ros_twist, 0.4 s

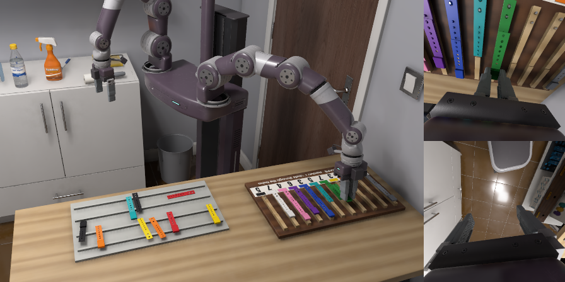R 307 -202 179, 1 0 -100, 0 100 0, 94. L -64 742 62, 6 16 -98, -93 37 0, 19. Base. Camera 1026 1266 950, -57 -63 -53, -76 65 3

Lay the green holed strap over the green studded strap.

right_twist: {linear: {x: 0.000, y: 0.000, z: 0.000}, angular: {x: 0.00, y: 0.00, z: 0.00}}
right_gripper: {position: 0.094}
left_twist: {linear: {x: -0.001, y: -0.004, z: -0.033}, angular: {x: -0.01, y: -0.02, z: 0.00}}
left_gripper: {position: 0.000}
cmd_vel: {linear: {x: 0.000, y: 0.000}, angular: {z: 0.000}}
